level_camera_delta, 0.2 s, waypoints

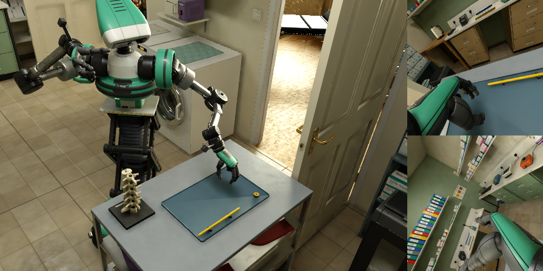R -336 488 1160, 94 -10 -32, -29 24 -92, 96, tips 15 -12 123, 21 106 124, 4 106 125, -13 107 122, -28 104 102. L 150 1070 1240, -6 99 -12, -90 0 43, 41, tips 15 -19 124, 23 -75 126, 6 -75 126, -10 -40 66, -21 -39 60. Base. Camera 1190, 3 56 83, 100 -5 0

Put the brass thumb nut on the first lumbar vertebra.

R500501500 L551518507505471498500t500500500m500500500r500499500l500500500 B500500500
